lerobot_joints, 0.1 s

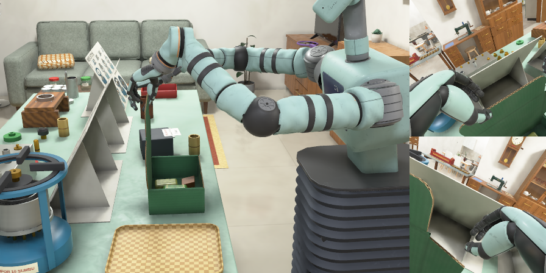R joints 81 58 -56 86 77 -61 78, 688 -166 1006, 19 37 -91, 98 -7 18, 13, tips 13 27 104, 17 53 105, 3 53 105. L joints 92 35 -38 74 88 -97 86, 661 40 1100, 1 -37 -93, -100 0 -1, 25, tips 12 -21 105, 18 -58 105, 3 -58 105. Torso joints 198. Base. Camera 591 1327 1468, -7 -93 -35, -100 7 0
{"right_j1.pos": 81.1, "right_j2.pos": 57.9, "right_j3.pos": -56.0, "right_j4.pos": 85.9, "right_j5.pos": 76.8, "right_j6.pos": -60.7, "right_j7.pos": 77.6, "right_grip.pos": 17, "right_thumb_x.pos": 13.0, "right_thumb_y.pos": 26.6, "right_thumb_z.pos": 104.5, "right_index_x.pos": 17.5, "right_index_y.pos": 52.6, "right_index_z.pos": 105.2, "right_middle_x.pos": 3.5, "right_middle_y.pos": 52.6, "right_middle_z.pos": 105.0, "left_j1.pos": 91.6, "left_j2.pos": 35.3, "left_j3.pos": -38.2, "left_j4.pos": 73.8, "left_j5.pos": 88.3, "left_j6.pos": -97.3, "left_j7.pos": 85.7, "left_grip.pos": 30, "left_thumb_x.pos": 12.5, "left_thumb_y.pos": -20.6, "left_thumb_z.pos": 104.8, "left_index_x.pos": 17.6, "left_index_y.pos": -57.7, "left_index_z.pos": 105.1, "left_middle_x.pos": 3.2, "left_middle_y.pos": -57.8, "left_middle_z.pos": 105.4, "t1.pos": 198.4, "forward.pos": 0.0, "left.pos": 0.0, "turn_left.pos": 0.0}

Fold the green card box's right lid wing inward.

{"right_j1.pos": 79.2, "right_j2.pos": 56.1, "right_j3.pos": -56.5, "right_j4.pos": 85.0, "right_j5.pos": 74.2, "right_j6.pos": -59.0, "right_j7.pos": 77.9, "right_grip.pos": 16, "right_thumb_x.pos": 13.0, "right_thumb_y.pos": 26.4, "right_thumb_z.pos": 104.5, "right_index_x.pos": 17.8, "right_index_y.pos": 52.2, "right_index_z.pos": 104.7, "right_middle_x.pos": 3.5, "right_middle_y.pos": 52.9, "right_middle_z.pos": 104.9, "left_j1.pos": 89.6, "left_j2.pos": 33.7, "left_j3.pos": -39.5, "left_j4.pos": 75.2, "left_j5.pos": 85.3, "left_j6.pos": -95.3, "left_j7.pos": 86.9, "left_grip.pos": 16, "left_thumb_x.pos": 12.5, "left_thumb_y.pos": -27.5, "left_thumb_z.pos": 104.8, "left_index_x.pos": 17.7, "left_index_y.pos": -53.8, "left_index_z.pos": 105.1, "left_middle_x.pos": 3.2, "left_middle_y.pos": -52.9, "left_middle_z.pos": 105.4, "t1.pos": 198.2, "forward.pos": 0.0, "left.pos": 0.0, "turn_left.pos": 0.0}
